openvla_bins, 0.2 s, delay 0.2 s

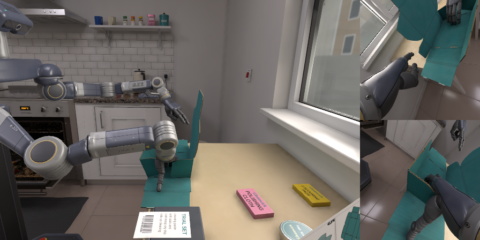R -69 214 776, -6 96 26, 1 -26 97, 96, tips 14 -35 108, 21 130 107, 4 130 108, -13 131 105, -30 123 86. L -41 19 1162, 4 98 22, -73 -12 67, 48, tips 27 -83 88, 27 -143 97, 4 -149 106, -10 -37 59, -21 -38 54. Base. Camera 1231, 1 -97 -26

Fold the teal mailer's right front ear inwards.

128 128 128 128 128 128 255 128 128 128 128 128 128 128 128 128 128 128 128 128 128 128 128 128 128 128 128 128 132 128 128 128 128 128 128 128 128 128 128 128 128 128 128 128 128 128 128
